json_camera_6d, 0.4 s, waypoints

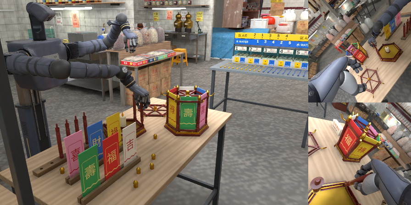R -66 23 1401, 0 94 34, 99 5 -12, 11, tips 15 30 125, 24 55 125, 6 58 125, -10 42 59, -21 40 53. L -160 -337 1640, 1 94 34, -62 -27 74, 40, tips 15 -19 125, 24 -75 126, 6 -74 125, -10 -40 66, -22 -39 59. Base. Camera 652, -1 -94 -34
{"right": {"position": [-0.066, 0.023, 1.401], "rotation": [0.128, -0.341, 0.931, 0.992, 0.047, -0.119], "gripper": 0.011, "thumb": [0.015, 0.030, 0.125], "index": [0.024, 0.055, 0.125], "middle": [0.006, 0.058, 0.125], "ring": [-0.010, 0.042, 0.059], "little": [-0.021, 0.040, 0.053]}, "left": {"position": [-0.160, -0.337, 1.640], "rotation": [-0.788, 0.213, -0.578, -0.616, -0.265, 0.742], "gripper": 0.040, "thumb": [0.015, -0.019, 0.125], "index": [0.024, -0.075, 0.126], "middle": [0.006, -0.074, 0.125], "ring": [-0.010, -0.040, 0.066], "little": [-0.022, -0.039, 0.059]}, "base": [0.000, 0.000, 0.000]}

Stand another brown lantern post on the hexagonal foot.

{"right": {"position": [-0.064, 0.033, 1.406], "rotation": [0.127, -0.342, 0.931, 0.992, 0.056, -0.115], "gripper": 0.000, "thumb": [0.015, 0.036, 0.123], "index": [0.023, 0.053, 0.125], "middle": [0.006, 0.054, 0.123], "ring": [-0.010, 0.042, 0.059], "little": [-0.021, 0.040, 0.053]}, "left": {"position": [-0.159, -0.337, 1.640], "rotation": [-0.788, 0.213, -0.578, -0.616, -0.265, 0.742], "gripper": 0.040, "thumb": [0.015, -0.019, 0.125], "index": [0.024, -0.074, 0.126], "middle": [0.006, -0.074, 0.125], "ring": [-0.010, -0.040, 0.066], "little": [-0.021, -0.039, 0.059]}, "base": [0.000, 0.000, -0.001]}
